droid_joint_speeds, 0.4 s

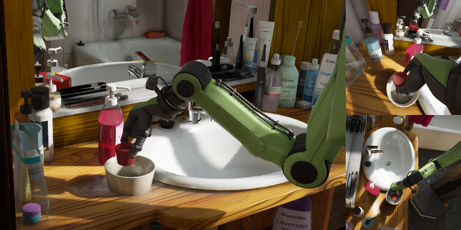R joints 12 9 113 -85 57, 552 -208 936, 27 36 -89, 69 -72 -8, 26, tips 15 18 125, 14 73 125, 6 45 63, -10 43 56. Torso joints 758. Camera 103 865 1477, 29 -88 -37, -94 -33 5

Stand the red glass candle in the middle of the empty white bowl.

[-0.03, 0.00, -0.03, 0.05, 0.00, 0.89, 0.000, 0.000, 0.000, 0.000, -0.002, -0.001, 0.000, 0.000, 0.000, 0.000, 0.000, 0.000, 0.000]
